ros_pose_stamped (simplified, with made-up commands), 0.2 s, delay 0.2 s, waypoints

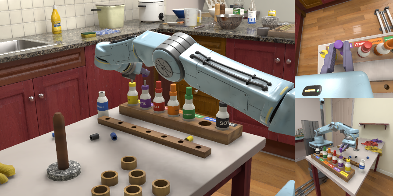R 768 -248 175, -1 -89 -46, -100 1 0, 18. Camera -103 737 506, 63 -71 -31, -76 -65 -3
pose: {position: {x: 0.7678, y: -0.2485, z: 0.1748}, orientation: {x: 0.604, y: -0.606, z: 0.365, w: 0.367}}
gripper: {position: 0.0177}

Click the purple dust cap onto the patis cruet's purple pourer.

pose: {position: {x: 0.7674, y: -0.2473, z: 0.1547}, orientation: {x: 0.604, y: -0.607, z: 0.364, w: 0.367}}
gripper: {position: 0.0000}
